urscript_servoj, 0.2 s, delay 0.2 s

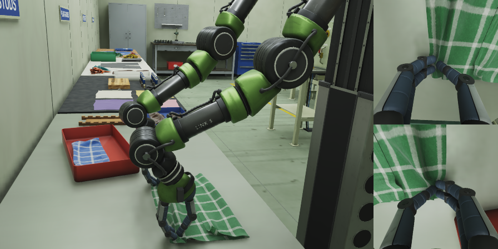R joints -12 29 30 7 -99 9, 481 -124 838, -1 0 -100, 100 3 -1, 0, tips 0 -7 146, 12 8 146, -12 6 147. L joints -7 23 39 6 -103 8, 472 160 838, -1 0 -100, -100 -3 1, 0, tips 0 9 147, 12 -8 147, -12 -7 147. Torso joints 840. Base. Camera 619 836 1316, -22 -93 -29, -97 22 4
servoj([-0.2081, 0.4988, 0.5236, 0.1166, -1.7258, 0.1591]) # right
rq_move(255) # right
set_thumb([0.000, -0.007, 0.146]) # right
set_index([0.012, 0.008, 0.146]) # right
set_middle([-0.012, 0.006, 0.147]) # right
servoj([-0.1283, 0.4053, 0.6852, 0.1014, -1.7953, 0.1421]) # left
rq_move(255) # left
set_thumb([0.000, 0.009, 0.147]) # left
set_index([0.012, -0.008, 0.147]) # left
set_middle([-0.012, -0.007, 0.147]) # left
set_torso([0.840])
set_base([0.000, 0.000, 0.0000])

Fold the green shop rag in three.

servoj([-0.2059, 0.5046, 0.5075, 0.1147, -1.7145, 0.1559]) # right
set_thumb([0.000, -0.008, 0.146]) # right
set_index([0.012, 0.002, 0.147]) # right
set_middle([-0.012, 0.003, 0.147]) # right
servoj([-0.1282, 0.4103, 0.6757, 0.1013, -1.7908, 0.1416]) # left
rq_move(254) # left
set_thumb([0.000, -0.007, 0.140]) # left
set_index([0.012, 0.003, 0.143]) # left
set_middle([-0.012, 0.004, 0.143]) # left
set_torso([0.839])
set_base([0.000, 0.000, 0.0001])
